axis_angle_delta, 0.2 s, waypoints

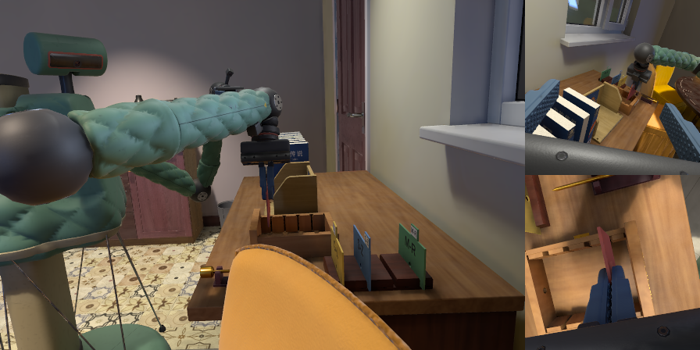R 533 -530 129, -12 -33 -94, -94 33 0, 2. L 621 58 369, 16 -99 -7, -99 -16 3, 110. Base. Camera 312 -1263 337, 27 94 -21, 95 -29 -7

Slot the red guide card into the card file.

right position: 0.1 -0.1 -1.6; rotation: 0.11 0.42 0.90 0.4; gripper: 0.0
left position: 0.1 0.0 0.0; rotation: -0.75 -0.66 -0.01 0.1
base: 0.0 0.0 0.0
